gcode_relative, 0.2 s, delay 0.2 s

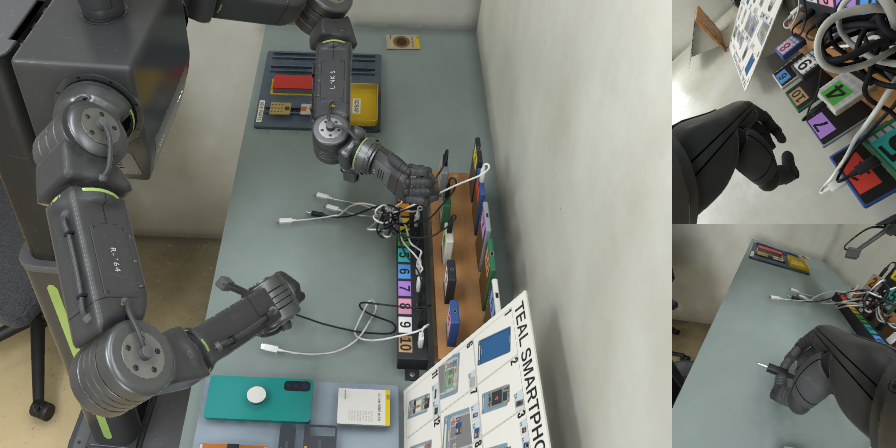R 283 -131 30, -36 15 -92, 38 93 0, 0, tips 15 29 90, 15 47 92, 6 37 54, -9 35 48, -18 35 44. L 563 31 191, 96 23 -14, -23 97 0, 6, tips 14 -26 90, 15 -53 92, 5 -37 62, -9 -34 55, -18 -32 50. Base. Camera 492 -991 1109, -7 70 -71, 99 11 0

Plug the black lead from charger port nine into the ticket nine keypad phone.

T1 G91 G1 X16.8 Y3.7 Z13.7 A-1.5 B-7.6 C1.5 S0.0
T1 M100 (little) -0.3 -1.1 0.0
T2 G91 G1 X0.0 Y0.0 Z0.0 A0.0 B0.0 C0.0 S5.9
